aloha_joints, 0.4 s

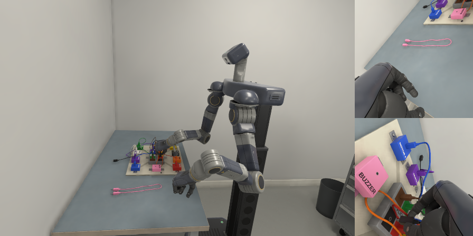R joints 25 15 -68 97 -36 -93 26, 449 -156 885, 0 -60 -80, 100 0 0, 2, tips 15 34 125, 16 57 126, 7 45 62, -10 43 56, -22 42 51. L joints 91 31 -52 102 65 -103 -47, 360 368 964, -8 -11 -99, -82 57 0, 9, tips 14 -30 124, 15 -64 125, 6 -44 74, -10 -40 66, -21 -39 60. Torso joints 649. Base. Camera 487 1043 1485, -11 -96 -27, -99 10 5
[1.582, 0.542, -0.909, 1.780, 1.133, -1.805, -0.813, 0.10, 0.014, -0.030, 0.124, 0.015, -0.064, 0.125, 0.006, -0.044, 0.074, -0.010, -0.040, 0.066, -0.021, -0.039, 0.060, 0.428, 0.257, -1.182, 1.694, -0.626, -1.629, 0.449, 0.02, 0.015, 0.034, 0.125, 0.016, 0.057, 0.126, 0.007, 0.045, 0.062, -0.010, 0.043, 0.056, -0.022, 0.042, 0.051, 0.649, 0.000, 0.000, 0.000]

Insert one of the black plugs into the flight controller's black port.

[1.583, 0.542, -0.909, 1.781, 1.133, -1.806, -0.813, 0.09, 0.015, -0.030, 0.124, 0.015, -0.064, 0.125, 0.006, -0.044, 0.074, -0.010, -0.040, 0.066, -0.021, -0.039, 0.060, 0.473, 0.204, -1.208, 1.697, -0.683, -1.572, 0.455, 0.00, 0.016, 0.044, 0.122, 0.018, 0.048, 0.123, 0.007, 0.045, 0.062, -0.010, 0.043, 0.056, -0.021, 0.042, 0.051, 0.649, 0.000, 0.000, 0.000]
